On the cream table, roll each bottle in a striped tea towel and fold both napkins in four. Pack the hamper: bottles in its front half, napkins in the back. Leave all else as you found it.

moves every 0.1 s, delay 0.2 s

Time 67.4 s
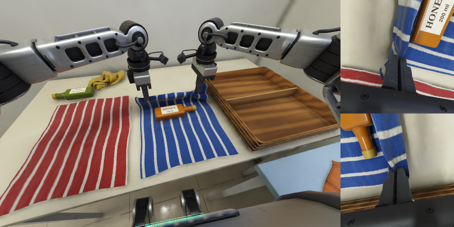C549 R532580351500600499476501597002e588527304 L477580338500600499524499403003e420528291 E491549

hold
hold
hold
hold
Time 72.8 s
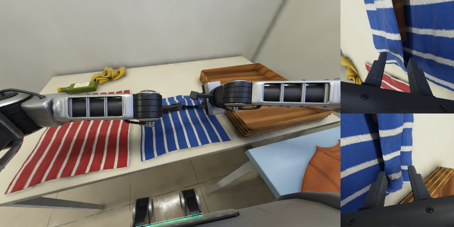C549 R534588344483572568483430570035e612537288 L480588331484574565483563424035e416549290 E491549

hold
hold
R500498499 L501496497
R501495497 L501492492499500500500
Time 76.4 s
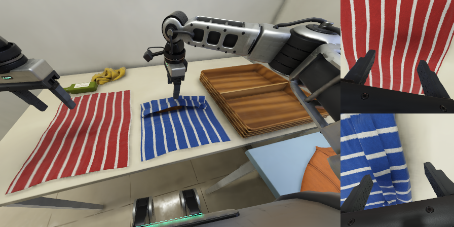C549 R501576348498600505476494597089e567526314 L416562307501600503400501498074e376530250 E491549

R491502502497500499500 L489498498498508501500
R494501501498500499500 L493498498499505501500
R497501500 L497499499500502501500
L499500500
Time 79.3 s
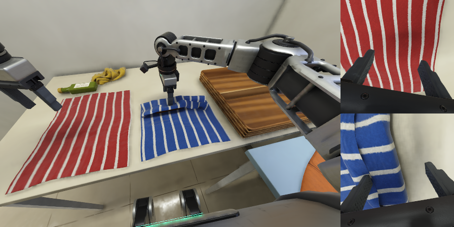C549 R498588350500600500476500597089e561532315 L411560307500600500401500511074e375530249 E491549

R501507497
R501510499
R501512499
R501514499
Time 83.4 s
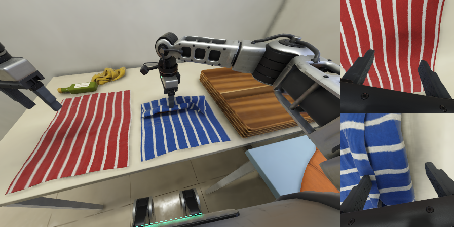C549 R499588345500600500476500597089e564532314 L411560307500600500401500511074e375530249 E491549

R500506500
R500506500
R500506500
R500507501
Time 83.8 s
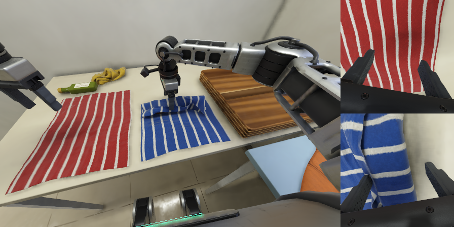C549 R499590345500600500476500597089e564533314 L411560307500600500401500511074e375530249 E491549

R500506501
R500504500
R500502500
R500501500
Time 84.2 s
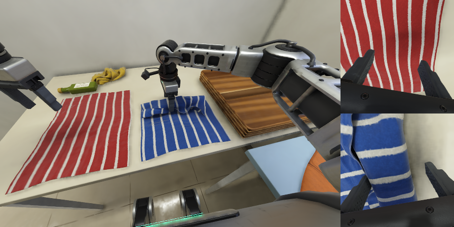C549 R499593345500600500476500597089e564534314 L411560307500600500401500511074e375530249 E491549

hold
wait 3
R500500499500500500496
R500500498500500500487
R501500498
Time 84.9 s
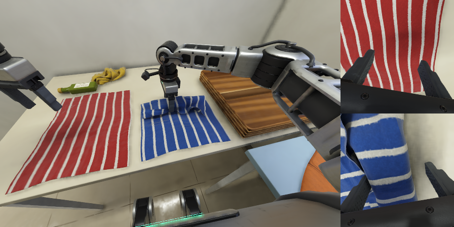C549 R499593345500600500476500597088e564534314 L411560307500600500401500511074e375530249 E491549

R501500497500500500490
R501499496
R501499497500500500496
R500500497
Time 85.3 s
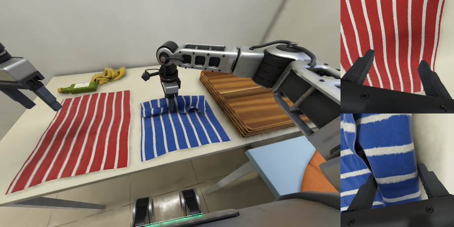C549 R499593344500600500476500597066e565534314 L411560307500600500401500511074e375530249 E491549

R500500498
hold
R500500499500500500490
R500500499500500500490
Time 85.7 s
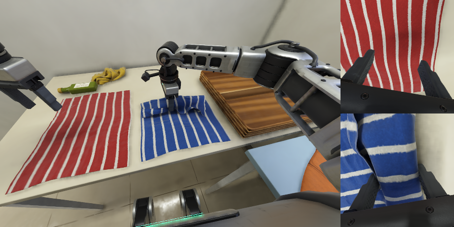C549 R500593343500600500476500597062e566534314 L411560307500600500401500511074e375530249 E491549

R500500500500500500490
R500500500500500500490
R500500500500500500490
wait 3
R500500499502500500500 L502500502
R500499499504500501500 L505501505500499500500
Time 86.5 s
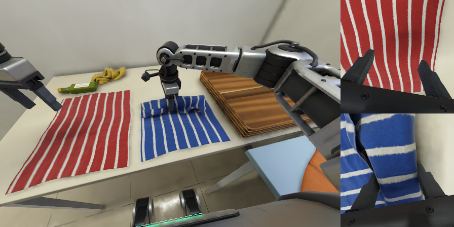C549 R500593343500600500476500597060e566534314 L411560307500600500401500511074e375530249 E491549

R501498499507500502500 L509502509500498500500
R501498499509500502500 L513503513500497500500
R501498499511500502500e507499499 L516504516500496500500e508496518
R501497498512500503500 L517504518500496500500e510493520
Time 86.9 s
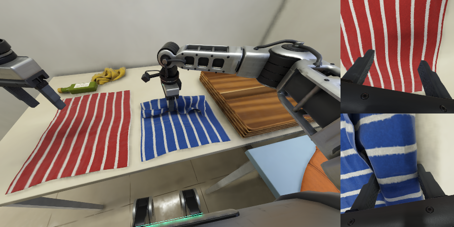C549 R500592342498600508476492597060e569534313 L413561310500600500400500508074e377530254 E491549

R501497497513500504500 L518504519500496500500e511496521
R501497497513500503500 L519504519500496500500e512498521
R501497497513500503500e511497497 L519504520501496500500
R501497497513500503500 L518504519501496500497
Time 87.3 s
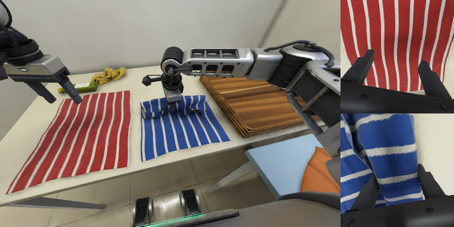C549 R500591341494596526477473594060e574533312 L421563317500600500400500502074e382529263 E491549

R501498497513500504500 L518505519500496500500
R500498496513500504500 L518505519500495500500
R501498496513500503500 L519504519500495500500
R501499497513500503500 L519504519501496500500
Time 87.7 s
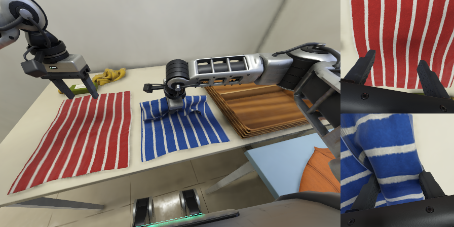C549 R500591340489589545479454586059e578534311 L429566326500600500400500496071e388529272 E491549

R501499497513500503500 L518504519501496500500
R501499496513500503500e502504499 L518504519500496500500
R501499497511500503500e501504499 L516504517500497500500
R501499498509500502500 L513503514501497500500
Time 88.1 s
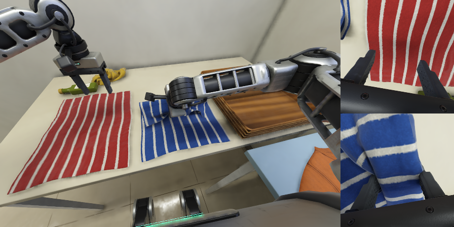C549 R501591338485577562481437575059e580536310 L438568335499600500401500489071e396529280 E491549

R500499498507500502500 L509502510
R499499498505500501500 L507501507500499500500
R500500499503500501500 L504501503500499500500
hold
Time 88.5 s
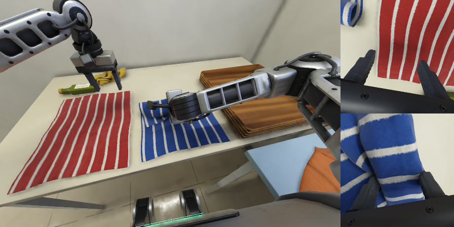C549 R501590337482568571484427566059e580538310 L443569340499600500401499485071e401529284 E491549

R500500500500500500500
hold
hold
L504500501
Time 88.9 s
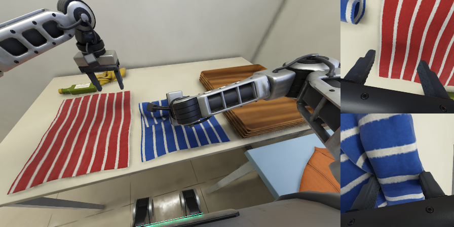C549 R501590337482567572484426565059e580539310 L444569340499600500401499485071e401529284 E491549

L509501503
L515502505500499500500
L520504506500499500497
L526505508500499500500
L530505510500498500500
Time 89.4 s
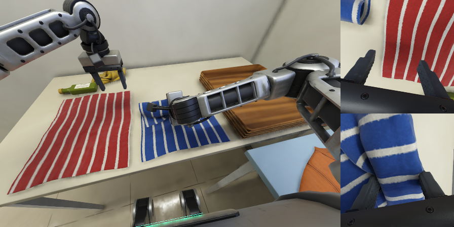C549 R501590337482567572484426565059e580539310 L448570342499600500401499484071e406529287 E491549

L532505510500498500500
L532506509
L532506509500499500500
L532505510500498500500
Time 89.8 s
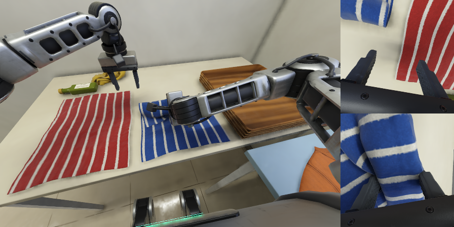C549 R501590337482567572484426565059e580539310 L462572346499600500402499481068e417529293 E491549

L531505510
L531505509501499499497
L532505509501498499497
L532506510500498500500
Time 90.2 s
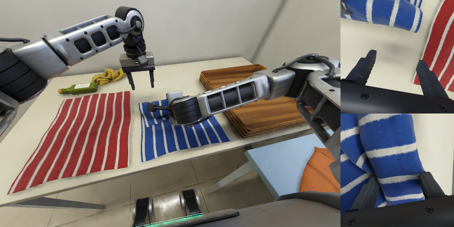C549 R501590337482567572484426565059e580539310 L476574350499600500402499480068e430530297 E491549

L531507509
L530509507501499500500
L524517502501499500500
L517524496500499500500
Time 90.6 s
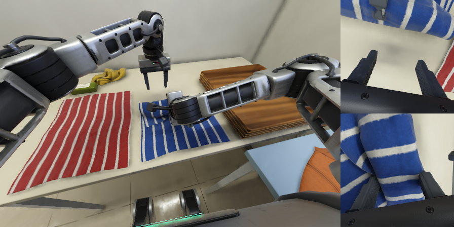C549 R501590337482567572484426565059e580539310 L490577354500600500403500477065e446530298 E491549

L509525493
L504522492
L501516494
L501510496
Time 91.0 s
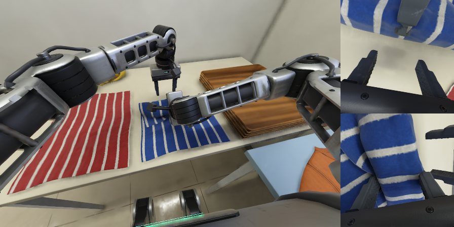C549 R501590337482567572484426565059e580539310 L496587352499600500403499476065e448535298 E491549

L501505498
L500502499
hold
hold
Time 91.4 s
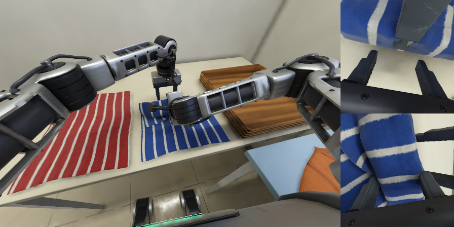C549 R501590337482567572484426565059e580539310 L497591351500600500403500476065e447537298 E491549

L500500498
L501500497
L501500495
L502500494
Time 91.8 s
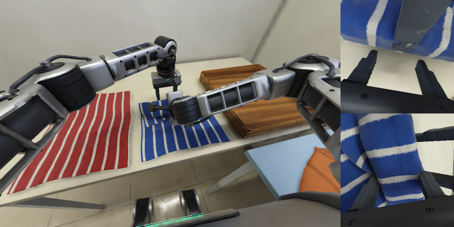C549 R501590337482567572484426565059e580539310 L497591350500600500403500476065e447537298 E491549

L501500494
L501500496
L501500498
hold
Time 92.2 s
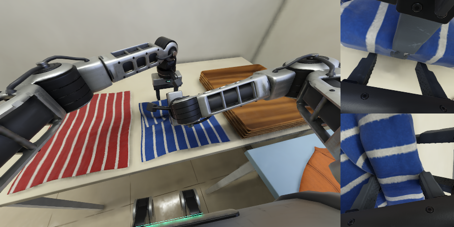C549 R501590337482567572484426565059e580539310 L497591348500600500403500476065e445537298 E491549

hold
R500499502500500500510
R499497503500500500515
R499496503
R499498502
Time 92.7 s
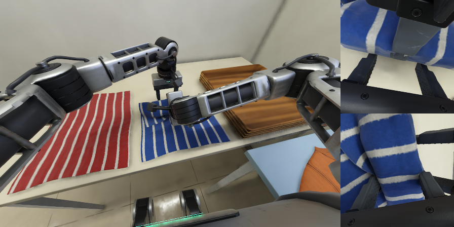C549 R501590337482567572484426565074e580538310 L497591348500600500403500476065e445537298 E491549

R500499502
R500499500
R501496497
R502493494
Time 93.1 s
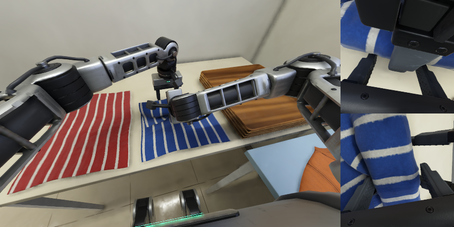C549 R501589338482567572484426565075e580538310 L497591348500600500403500476065e445537298 E491549

R504489491
R507486488499500500500
R516487490495500499500
R526491494492500498503
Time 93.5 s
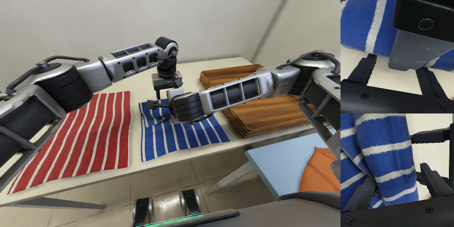C549 R502585335482567572484426565074e582536310 L497591348500600500403500476065e445537298 E491549

R531493497490500497500 L500499499
R531494498490500497500 L500498498
R531494499490500497500 L500497496
R532495499489500497500 L501496495
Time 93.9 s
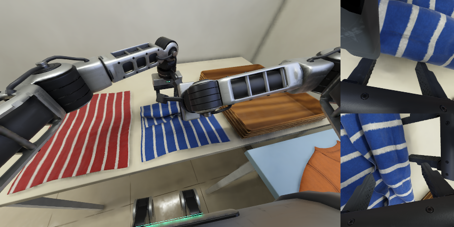C549 R513581332485576563482435574077e595531303 L497591347500600500403500476065e445537298 E491549

R532494499489500498500 L502495493
R532494498490500498500 L503495492
R532494498490500497500e520491479 L503495491
R531494499490500497503 L502496492
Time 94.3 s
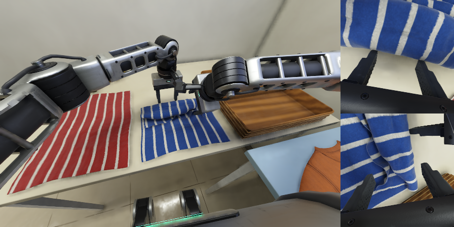C549 R527578332487586550480448583077e607528293 L498589345500600500403500476065e443536298 E491549

R531494499489500497500 L501497492
R531494499489500497500 L502497491
R528495499491501498500 L502498492
R524496499493501498500 L502499493
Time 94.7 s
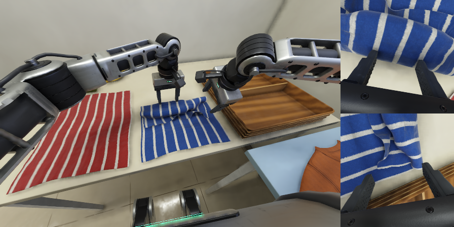C549 R541575331491593535477463590080e615525285 L499587341500600500403500476065e441536298 E491549

R517497499495500498500 L501500495
R511497499496500499500 L501500497
R506498500498500499500 L500500499
hold
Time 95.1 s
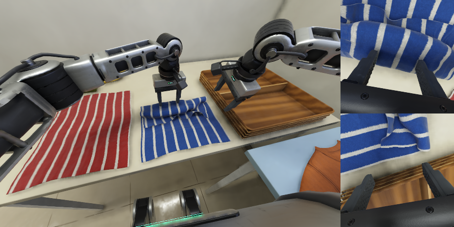C549 R551574330493596526477473594080e617526281 L500587338500600500403500476065e440536298 E491549

hold
hold
L499495500
L498488500
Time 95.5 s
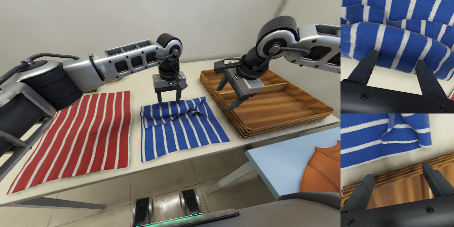C549 R552573330494597525477474594080e617525281 L500587338500600500403500476065e440536298 E491549

L495481500
L491477499500501500500
L479479494500504500500
L468484489500506500503
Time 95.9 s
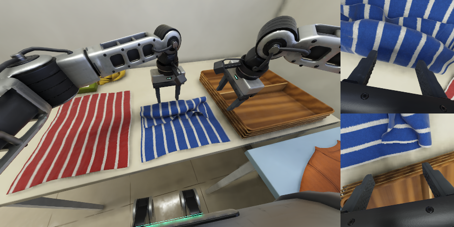C549 R552573330494597525477474594080e617525281 L497579338500600500403500477065e438532298 E491549

L463489487500507500500
R499500500 L462492486500507500500
R496500501 L461494485499507500500
R492500501499500500500 L461494485499508500500
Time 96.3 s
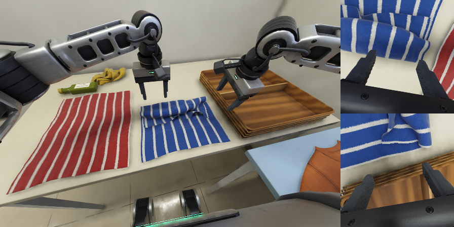C549 R551573330494597525477474594080e617525281 L482574333500600501401500486068e422531294 E491549

R486501503498500499500 L461494485500508500500
R481501504497500499500 L461494485500507501503
R475500505496500499500 L461494485499507501500e468493479
R472500505496500499503 L462494485499508500500
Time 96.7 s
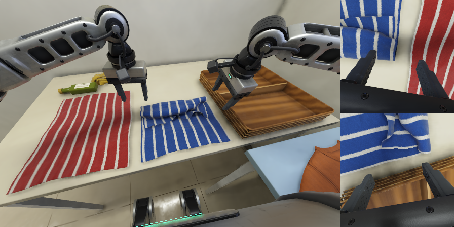C549 R546574331495597522476477594080e613525287 L465571326500600501400500498071e405531287 E491549

R471500505496500499500 L462494485500508500500
R471500505496500499503e472492523 L461494486500507500500
R470500506496500499500 L461493486499507500500
R470500506496500499500 L461494485499507500503
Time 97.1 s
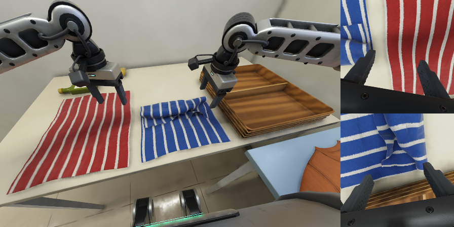C549 R533574334497599516476484596084e602522298 L447568319500600501400500510071e392529276 E491549

R471501505496500499500 L462494485500507500500
R471500505496500500500 L463494486500507501503
R471501505496500500500 L466495487499507501500
R471503505496500499500 L472496489499506500500
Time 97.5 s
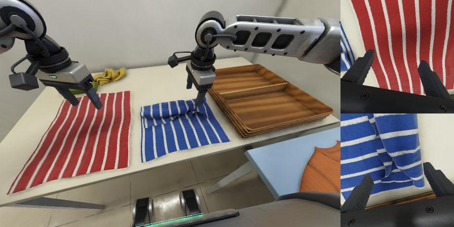C549 R520574336498600509476491597084e589521306 L431566313500600501402500521075e382529263 E491549

R471507504496500499500 L480497492500504500500
R473511502496500499500 L487498495500502500500
R478513500497500499500 L493499498500501500500
R482513499498500500500
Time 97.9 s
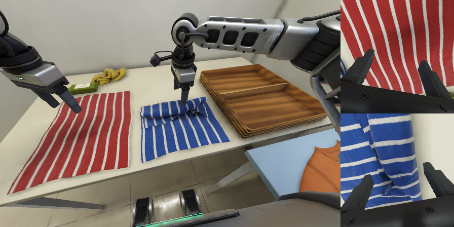C549 R507577338500600503476497597084e575523312 L421564309500600500404500527075e378529255 E491549

R487510500499500500500
R492506500499500500500
R496503500
hold
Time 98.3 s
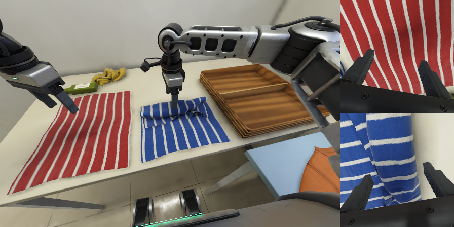C549 R501581338500600500476500597084e569525313 L420564309500600500404500528075e377529254 E491549

hold
R500502500500500500503
R500504500500500500505
R500508500
R501510499
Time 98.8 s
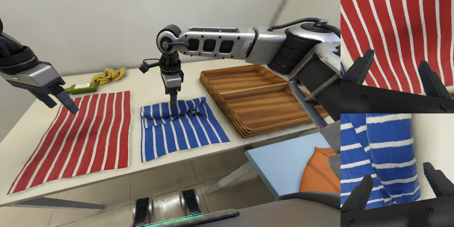C549 R501582338500600500476500597089e568525313 L420564309500600500404500528075e377529255 E491549

R501513499
R500515500
R499514500
R500511501
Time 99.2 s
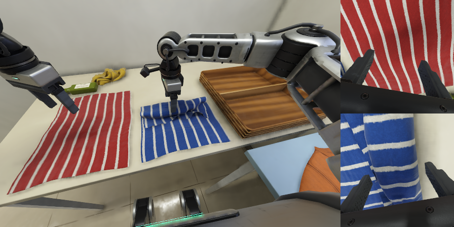C549 R501587337500600500476500597089e569528314 L420564309500600500404500528075e377529255 E491549

R500508501
R500506500
hold
hold
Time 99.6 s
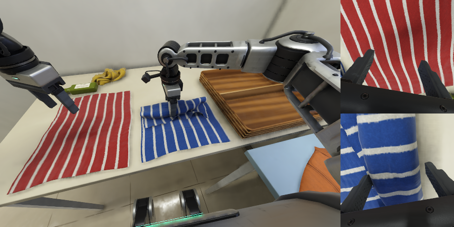C549 R501592338500600500476500597089e568530314 L420564309500600500404500528075e377529254 E491549

hold
R500500500500500500496
hold
hold
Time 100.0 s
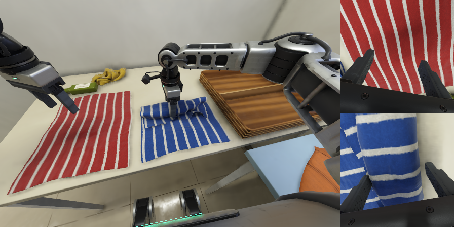C549 R501592338500600500476500597088e568530314 L420564309500600500404500528075e377529255 E491549

hold
R500500500500500500490
hold
R500499501
hold
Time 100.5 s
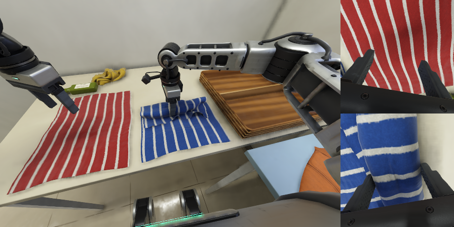C549 R501592338500600500476500597075e568530314 L420564309500600500404500528075e377529255 E491549

R500500500500500500490
hold
hold
hold
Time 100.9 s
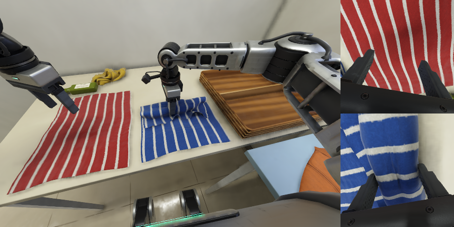C549 R501592338500600500476500597065e568530314 L420564309500600500404500528075e377529255 E491549

R500500500500500500494
hold
hold
hold
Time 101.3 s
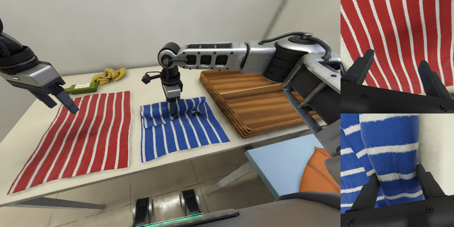C549 R501592338500600500476500597059e568530314 L420564309500600500404500528075e377529255 E491549

R500500501500500500490
R500500501500500500490
R500500500500500500490
R500500500500500500490
R500500500500500500490
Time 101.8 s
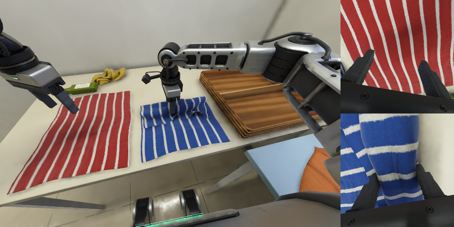C549 R501592338500600500476500597058e568530314 L420564309500600500404500528075e377529255 E491549

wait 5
R500500500501500500500
R500499500503500501500
R500498499505500502500
R500498498507500502500
R500498498509500502500
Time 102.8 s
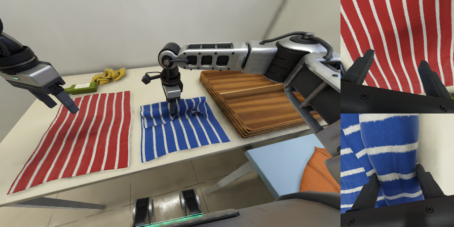C549 R501592338499600504476496597058e570530313 L420564309500600500404500528075e377529254 E491549

R501497498510500502500
R501497497510500503500
R501498497510500503500e507495498
R501498497510500502500
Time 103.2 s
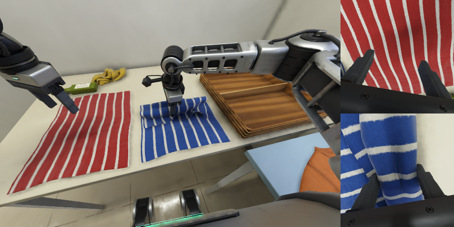C549 R501591336495598518477481595058e574529312 L420564309500600500404500528075e377529254 E491549

R500498497510500502500
R501498497510500502500
R501498497510500503500
R501498497510500503500
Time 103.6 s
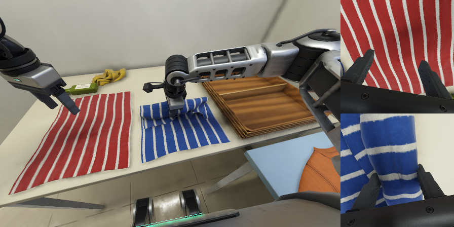C549 R501591335492594534477466591058e577528311 L420565309500600500404500528075e377530254 E491549

R501498497510500502500
R501498497510500502500
R500499497510500502500
R501499497510500502500
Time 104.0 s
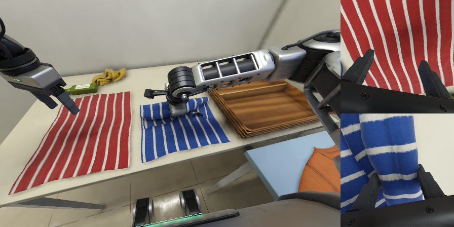C549 R502591334488587548479451585058e579529311 L420565309500600500404500528075e377530254 E491549

R501499496510500503500
R501499497510500503500e501501500
R501499497510500502500
R501499497510500502500
